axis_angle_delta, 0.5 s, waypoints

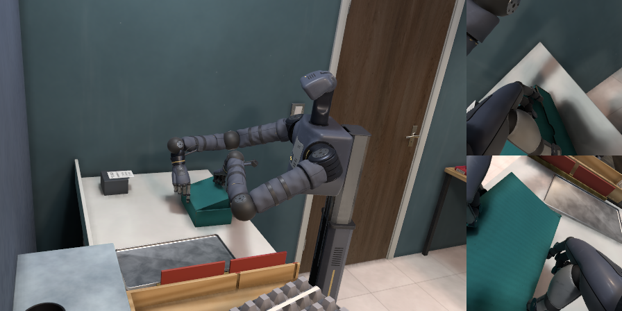R 557 -100 78, -12 -24 -96, -22 95 -21, 54, tips 14 -1 124, 13 92 125, 6 44 74, -10 41 65, -21 39 59. L 387 -123 94, 4 1 -100, -27 96 0, 58, tips 12 3 124, 15 -96 125, 6 -43 74, -10 -40 66, -22 -39 60. Base. Camera 567 1614 932, -11 -93 -36, -99 8 10

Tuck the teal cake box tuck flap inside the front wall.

right position: -0.1 -0.1 -0.4; rotation: 0.81 0.09 0.57 0.5; gripper: 5.8; thumb: 0.2 -0.1 0.0; index: 0.3 0.5 0.0; middle: 0.0 0.0 -0.1; ring: 0.0 0.0 0.0; little: 0.0 0.0 0.0
left position: -0.6 -0.1 -1.7; rotation: -0.25 0.97 0.02 10.7; gripper: 5.7; thumb: 0.3 -0.1 0.0; index: 0.0 0.0 0.0; middle: -0.1 0.1 0.1; ring: 0.0 0.0 0.0; little: 0.0 0.0 0.0
base: 0.0 0.0 0.0
